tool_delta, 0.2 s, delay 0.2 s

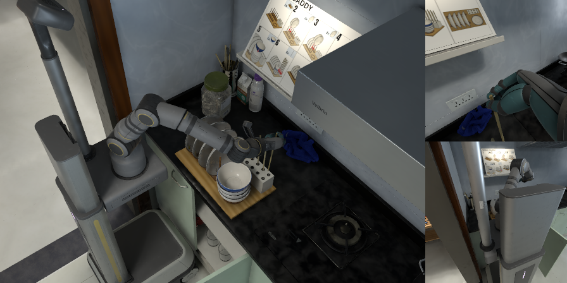R 232 1179 1008, 21 51 83, 97 -2 -24, 2, tips 13 32 104, 20 46 106, 5 47 105. Base. Camera 2323, 0 77 64, 100 0 0

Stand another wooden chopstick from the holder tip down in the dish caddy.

R498499503499495498498t500503499i499498499m500498500 B500500500
